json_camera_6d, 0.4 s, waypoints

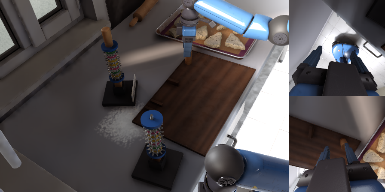R 171 -188 1154, 3 69 72, 7 -72 69, 50. L 179 288 723, 10 69 72, 14 -72 67, 94. Base. Camera 818, -10 -69 -72
{"right": {"position": [0.171, -0.188, 1.154], "rotation": [-0.997, -0.026, 0.073, 0.069, -0.720, 0.690], "gripper": 0.050}, "left": {"position": [0.179, 0.288, 0.723], "rotation": [-0.985, -0.030, 0.171, 0.139, -0.725, 0.675], "gripper": 0.094}, "base": [0.000, 0.000, 0.000]}

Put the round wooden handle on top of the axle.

{"right": {"position": [0.181, -0.202, 1.179], "rotation": [-0.992, 0.023, 0.122, 0.068, -0.722, 0.689], "gripper": 0.050}, "left": {"position": [0.179, 0.288, 0.723], "rotation": [-0.985, -0.030, 0.171, 0.139, -0.725, 0.675], "gripper": 0.094}, "base": [0.000, 0.000, 0.000]}
